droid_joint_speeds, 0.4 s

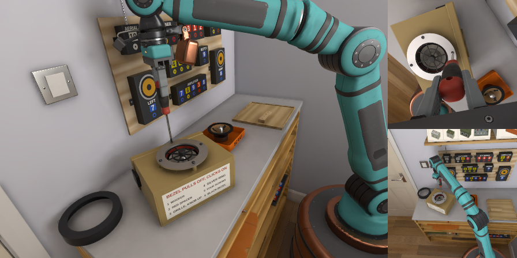R joints -29 18 58 0 104 156, 719 359 1139, 0 0 -100, 79 -61 0, 30. Camera 377 824 1301, 43 -78 -46, -90 -43 -10

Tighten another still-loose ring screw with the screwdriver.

[0.00, 0.01, -0.05, 0.00, 0.05, -1.27, 0.81]
